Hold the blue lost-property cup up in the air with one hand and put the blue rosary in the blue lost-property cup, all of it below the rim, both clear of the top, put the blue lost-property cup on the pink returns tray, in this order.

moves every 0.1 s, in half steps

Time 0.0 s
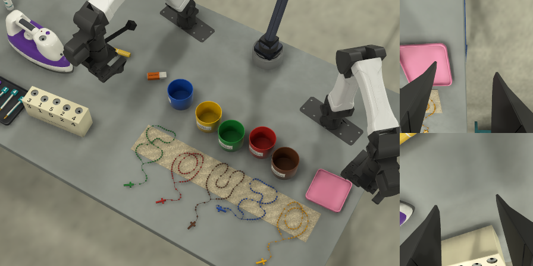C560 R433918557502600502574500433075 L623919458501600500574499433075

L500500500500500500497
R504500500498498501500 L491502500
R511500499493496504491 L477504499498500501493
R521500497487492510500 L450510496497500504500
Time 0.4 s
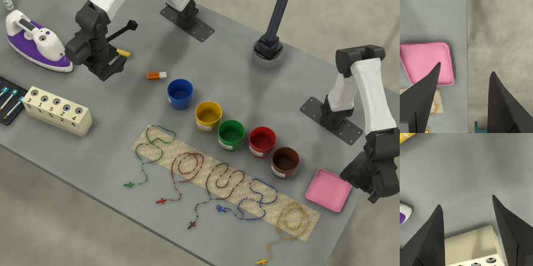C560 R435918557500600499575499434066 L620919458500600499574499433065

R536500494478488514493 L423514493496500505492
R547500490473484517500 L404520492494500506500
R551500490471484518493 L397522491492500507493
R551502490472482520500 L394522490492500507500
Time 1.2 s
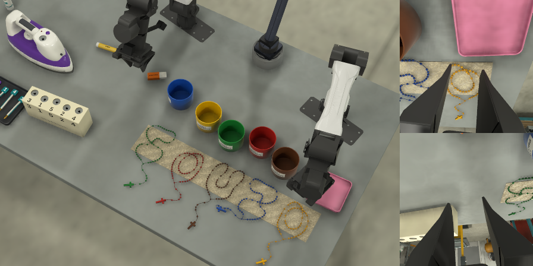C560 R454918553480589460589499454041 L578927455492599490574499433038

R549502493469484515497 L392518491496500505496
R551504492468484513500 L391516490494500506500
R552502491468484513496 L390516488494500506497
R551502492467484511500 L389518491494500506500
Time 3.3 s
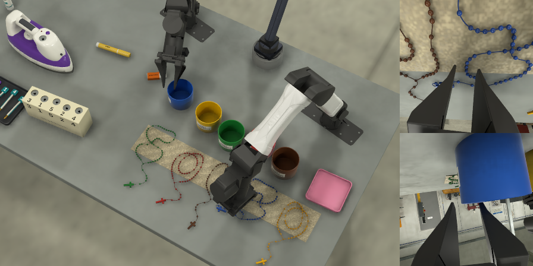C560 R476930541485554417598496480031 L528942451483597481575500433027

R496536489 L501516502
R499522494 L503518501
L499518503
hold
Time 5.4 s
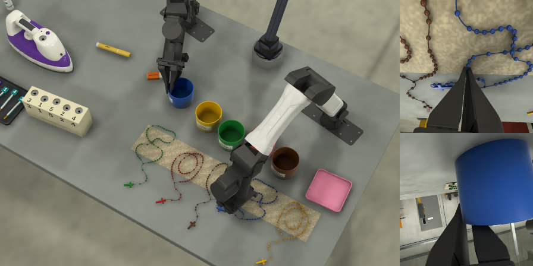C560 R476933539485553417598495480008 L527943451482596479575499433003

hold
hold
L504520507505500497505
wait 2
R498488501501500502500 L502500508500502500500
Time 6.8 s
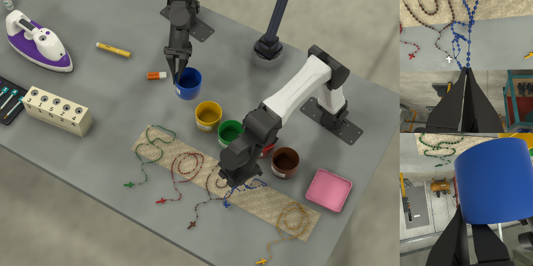C560 R484909529494552415600499492008 L527908451467590471565500424004

R568482409488472500500 L500386504487512514500
R567478407487470498500 L500386504487512514500
R568478405487470498500 L499384503486512517500
R573480404487470498500 L502384508487512518500
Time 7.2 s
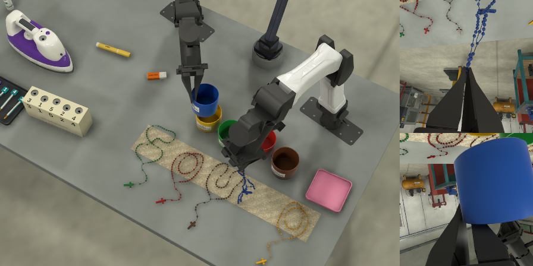C560 R497907512511547412599498511008 L527886451455583467559500419004

R575484405488470500500 L505384513487512518500
R574486406488468500500 L505384522486512519500
R570486408489470497500 L504384528485512522500
R569486406489470497500 L507386533484510525500
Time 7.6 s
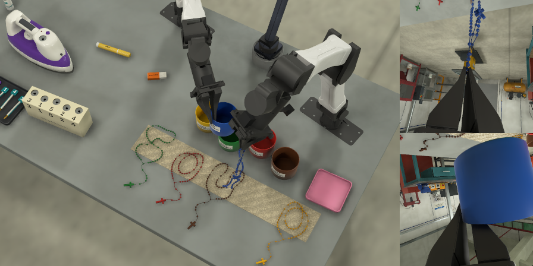C560 R511905493530541414595498531008 L527864455441572464552500415004

R568486409490470499500 L508388539482512529500
R567486410488470500500 L510388547482512533500
R563486417490472499500 L511390553482512533500
R552490437492478498500 L510404554483512528500
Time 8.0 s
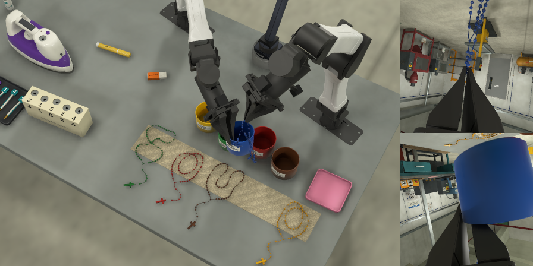C560 R523903477546536419587499549008 L529843464425554461546500411004

R536492457495484498500 L507422553488512523500
R520496478 L506446552492512518500
L509466550494512515500
L507480546497512511500
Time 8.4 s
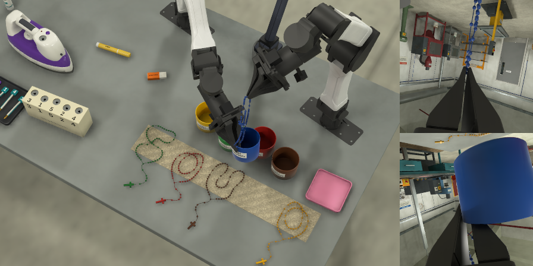C560 R526903473549535421585500553008 L530833474416542465538500408004

L506490540497512506500
L504496532497512504500
R505494497 L503500526499512503500
L504500519500512500500
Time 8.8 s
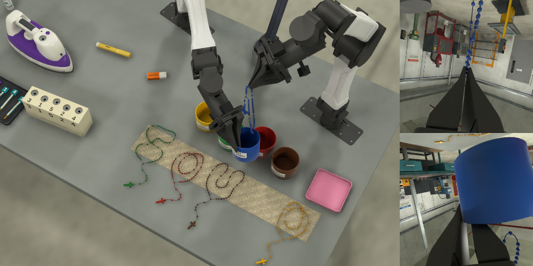C560 R526903473549535421585500553008 L531833480413540472531500405004

L501498513500512500500
L502498508498510501500
L502498503
L501500502500502500500
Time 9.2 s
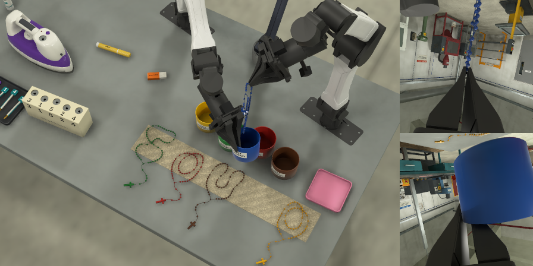C560 R526903473549535421585500553008 L531833481412540476526500403004

hold
hold
L500498500
hold
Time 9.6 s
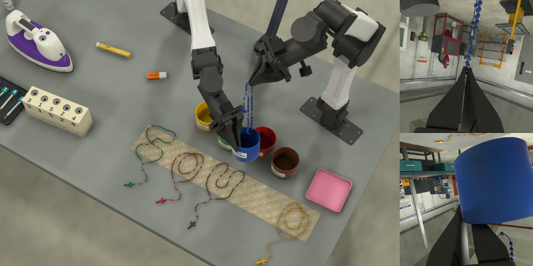C560 R526903473549535421585500553008 L531833481412540476526500403004

hold
hold
hold
hold
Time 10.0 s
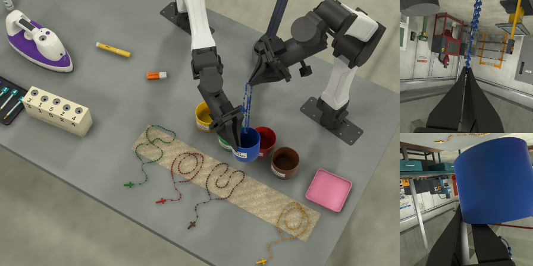C560 R526903473549535421585500553008 L531833481412540476526500403004

hold
hold
hold
hold
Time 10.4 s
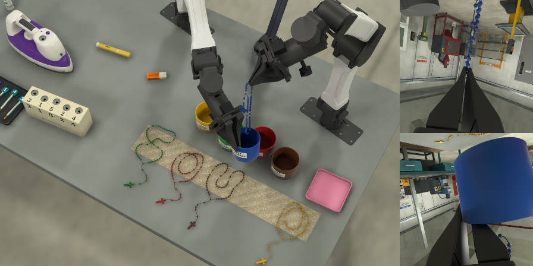C560 R526903473549535421585500553008 L531833481412540476526500403004

hold
hold
hold
hold
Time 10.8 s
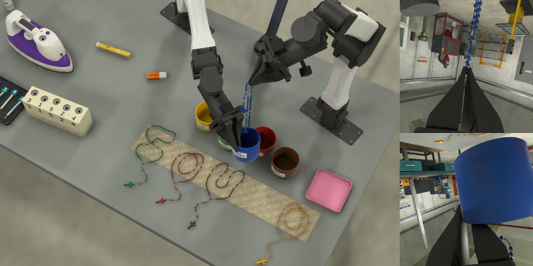C560 R526903473549535421585500553008 L531833481412540476526500403004

hold
hold
hold
hold
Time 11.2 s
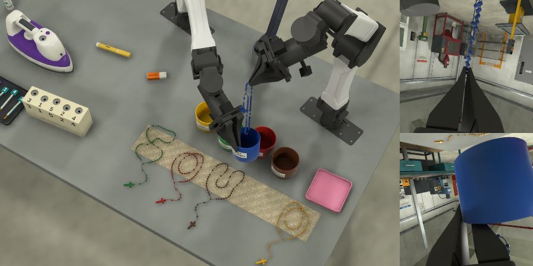C560 R526903473549535421585500553008 L531833481412540476526500403004

hold
hold
hold
hold
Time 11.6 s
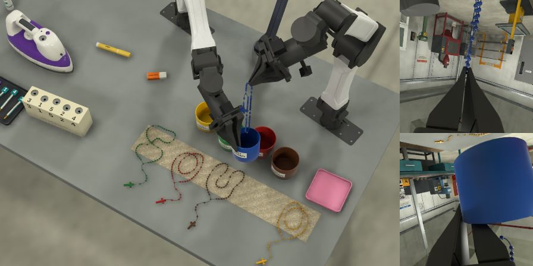C560 R526903473549535421585500553008 L531833481412540476526500403004

hold
hold
hold
hold
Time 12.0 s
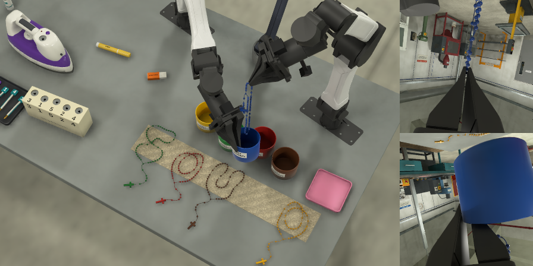C560 R526903473549535421585500553008 L531833481412540476526500403004

hold
hold
hold
hold
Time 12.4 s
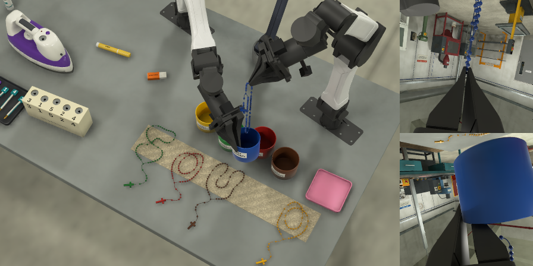C560 R526903473549535421585500553008 L531833481412540476526500403004

R497496499 L500508500
R492496502 L500518500
R492498507 L500536500
R486496508 L500550500
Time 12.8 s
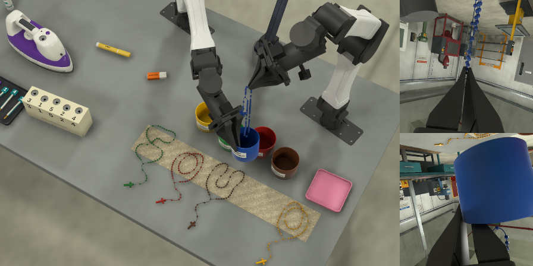C560 R525904474550536421585499553008 L531838481412541477526500403004

L500566500501500497500
L498576501
L497584499501500497500
L497588499
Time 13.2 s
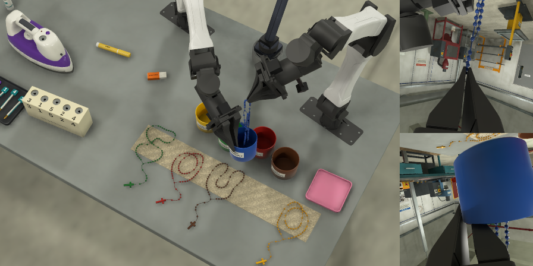C560 R524905474550537421585499553008 L531853481412542477525500403004

L496588500501500497500
L497588502
L497588502499500498500
L498588501500500496500
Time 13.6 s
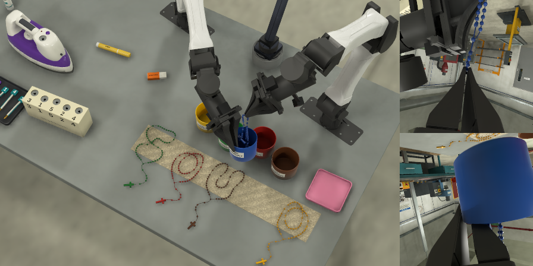C560 R524905474550537421585499553008 L530871481413544477526500403004

L497586499
L499584498
L500586500499500498500
L497586504
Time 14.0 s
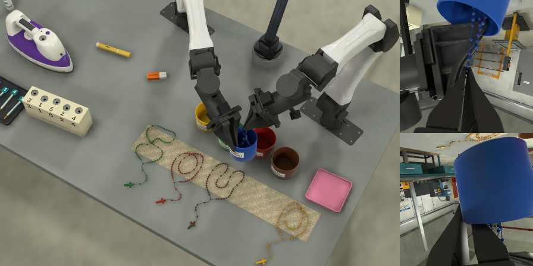C560 R524905474550537421585499553008 L530888481414546477526500403004

L497578502501500497500
L497566504
L497546502
L498530501
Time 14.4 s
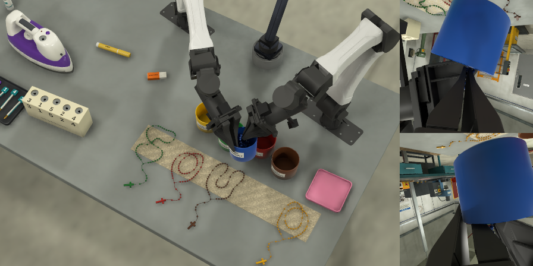C560 R524905474550537421585499553008 L529899482415547478525500403004

hold
hold
hold
hold
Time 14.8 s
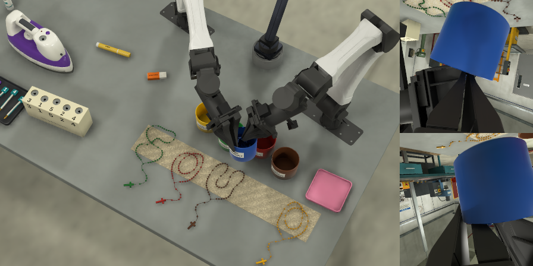C560 R524905474550537421585499553008 L529900482414547478525500403004

hold
hold
hold
hold
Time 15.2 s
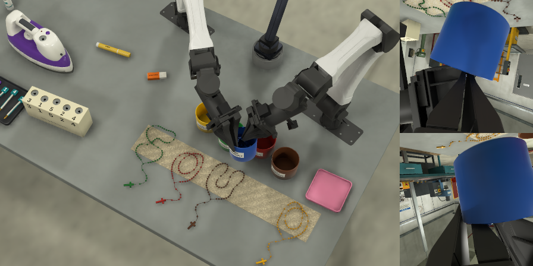C560 R524905474550537421585499553008 L529900482414547478525500403004

hold
hold
hold
hold
